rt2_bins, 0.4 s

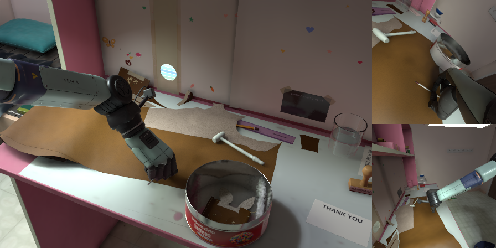R 234 654 -2, 5 -1 -100, 98 -18 5, 0, tips 17 36 106, 20 49 107, 6 44 66, -10 40 58, -21 40 53. Camera 566 71 675, -33 72 -61, 91 42 0

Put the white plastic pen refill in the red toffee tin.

0 128 128 167 128 128 128 255 128 128 128 128 128 128 128 128 128 127 129 127 128 128 128
